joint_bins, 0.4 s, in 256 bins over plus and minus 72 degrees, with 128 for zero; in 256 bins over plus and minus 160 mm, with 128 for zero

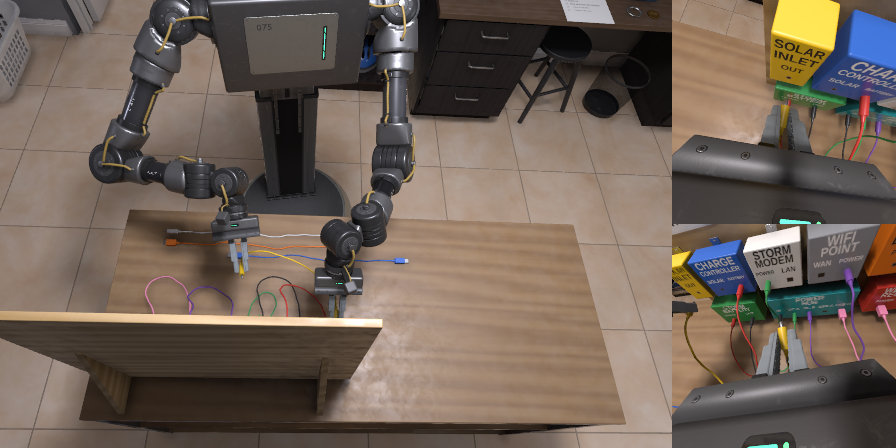R joints 37 37 -61 123 -4 -82 71, 572 -185 214, 82 0 -57, 0 -100 0, 12. L joints 47 -1 -32 70 -37 -74 61, 716 30 185, 59 -9 -80, -15 -99 0, 11. Torso joints 840. Base. Camera 1006 -93 1261, -44 13 -89, 16 98 7

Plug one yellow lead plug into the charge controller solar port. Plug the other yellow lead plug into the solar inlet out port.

130 130 124 127 129 129 131 0 132 126 128 120 129 131 125 0 128 128 128 128
